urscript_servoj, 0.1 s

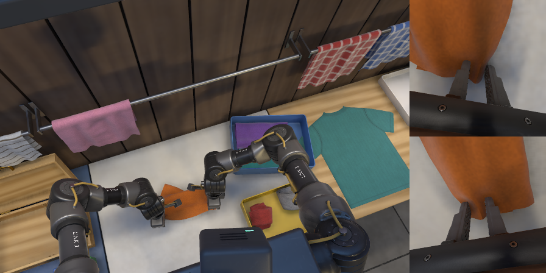R joints 60 14 -110 90 -61 -23 87, 362 -90 27, -10 6 -99, 97 -22 -11, 23. L joints 66 14 -124 94 -48 -26 64, 372 119 17, 0 -5 -100, -98 22 -1, 24. Torso joints 882. Camera 109 27 1284, 39 -13 -91, -31 -95 0
servoj([1.0432, 0.2367, -1.9156, 1.5789, -1.0600, -0.4072, 1.5206]) # right
rq_move(202) # right
servoj([1.1448, 0.2454, -2.1596, 1.6471, -0.8405, -0.4504, 1.1192]) # left
rq_move(200) # left
set_torso([0.882])

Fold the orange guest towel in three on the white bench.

servoj([1.0364, 0.2329, -1.9231, 1.6026, -1.0632, -0.4514, 1.5461]) # right
rq_move(225) # right
servoj([1.1398, 0.2426, -2.1610, 1.6348, -0.8399, -0.4392, 1.1140]) # left
rq_move(223) # left
